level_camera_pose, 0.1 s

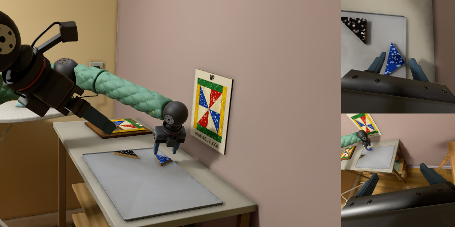R -132 168 626, 53 60 61, 69 12 -71, 110. L 12 492 1369, -13 85 51, 97 0 25, 64. Base. Camera 540, 2 24 97, 100 -7 0
R467542406553560561569512429110 L503623592487585551597500525064 B500500500

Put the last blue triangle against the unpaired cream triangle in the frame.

hold
